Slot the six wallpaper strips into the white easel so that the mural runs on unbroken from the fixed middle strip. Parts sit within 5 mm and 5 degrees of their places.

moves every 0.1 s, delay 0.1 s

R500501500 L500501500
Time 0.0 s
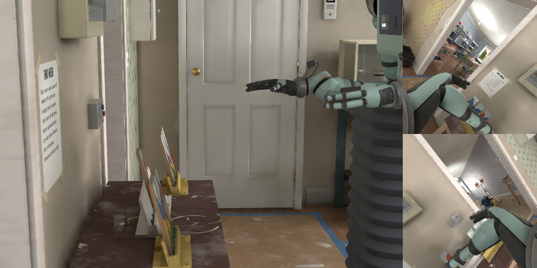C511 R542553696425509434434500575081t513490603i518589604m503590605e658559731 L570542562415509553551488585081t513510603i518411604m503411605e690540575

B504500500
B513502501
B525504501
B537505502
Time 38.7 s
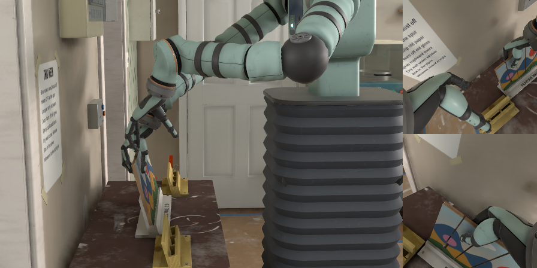C511 R457597618524594475403523496006t513531605i518549606m503549606e507529691 L471568574528593524596471500079t513507604i518417606m503415606e546520526

hold
R501501501t500504499m500499499
Rt500501500i500499500
Rt500499500i500501500m500501500
R500499500t500499500i500502500m500502500
R499493500t500498500i500502500
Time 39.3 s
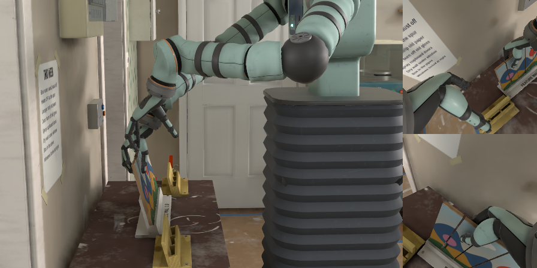C511 R457597618524594475403523496008t513529605i518550606m503550606e507529691 L471568574528593524596471500079t513507604i518417606m503415606e546520526

R497485500t500497500i500503500m500503500
R494474501t500494500i500505500m500505500
R493467502t500498499i500501499m500501500e488485509
R496468509t500495499i500505499m500505500
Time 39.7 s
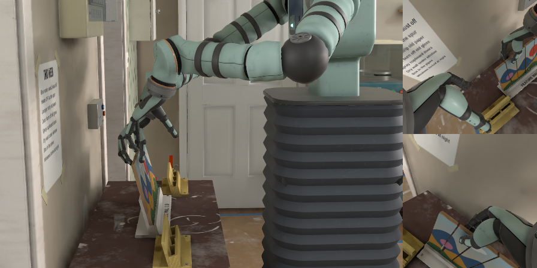C511 R454586618523594475403523496016t513525605i518554606m503554605e504525694 L471568574528593524596471500079t513507604i518417606m503415606e546520526

R500473518t500491500i500509500m500510500
R507479530t500485500i500514500m500515500
R513485541t500482500i500517500m500518500
R515488546t500485500i500514500
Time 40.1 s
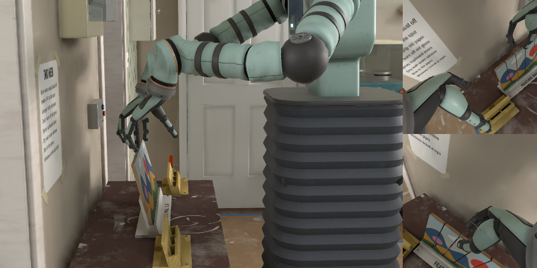C511 R457576630523594475403523496041t513513605i518566606m503567606e501523710 L471568574528593524596471500079t513507604i518417606m503415606e546520526

R516489547
R517490546e507493549
R516490546
R515491543
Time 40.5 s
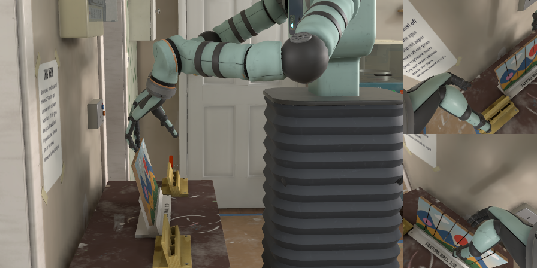C511 R464571650523594475403522496059t512504605i518575606m503575605e505521732 L471568574528593524596471500079t513507604i518417606m503415606e546520526

R514492539
R511494530
R507497519
R504500509
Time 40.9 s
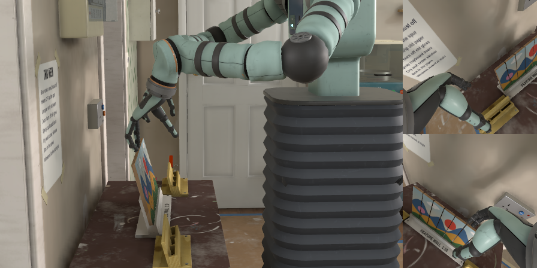C511 R468568663523594475403523496059t512503605i518575606m503575605e510518745 L471568574528593524596471500079t513507604i518417606m503415606e546520526

hold
hold
hold
hold
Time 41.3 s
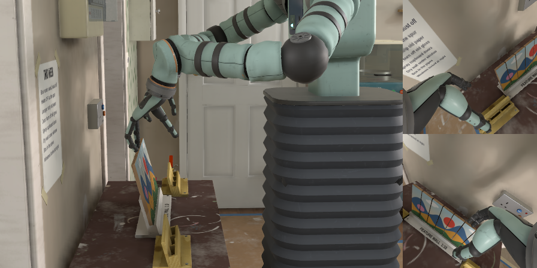C511 R468568664524594475403523496059t512503605i518575606m503575605e510518745 L471568574528593524596471500079t513507604i518417606m503415606e546520526

hold
hold
hold
hold
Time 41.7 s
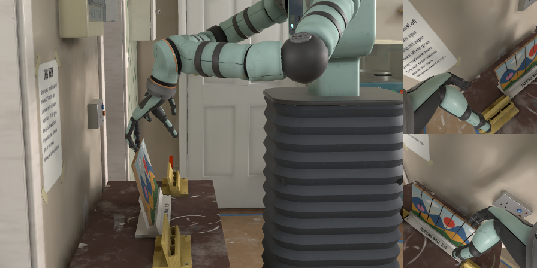C511 R468568664524594475403523496059t512503605i518575606m503575605e510518745 L471568574528593524596471500079t513507604i518417606m503415606e546520526

done
